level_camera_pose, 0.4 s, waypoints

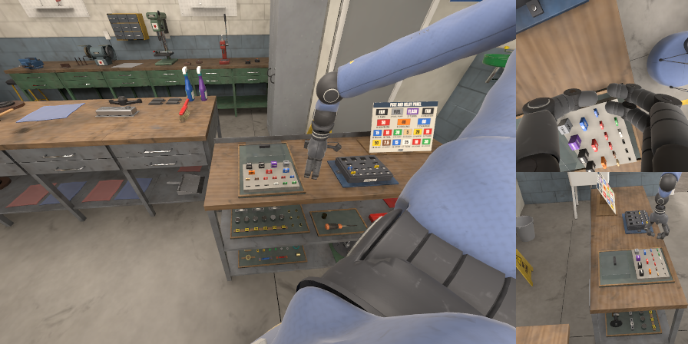R 229 525 613, 1 100 2, -30 3 -95, 12, tips 0 -18 159, 15 17 160, -15 16 160. Base. Head -37 40. Camera 612, 0 65 76, 100 0 0
R557631403501600502470503405012t500500500i500500500m500500500 B500500500 E500500

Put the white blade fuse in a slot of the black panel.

R521634400500600510470509405012 E501500
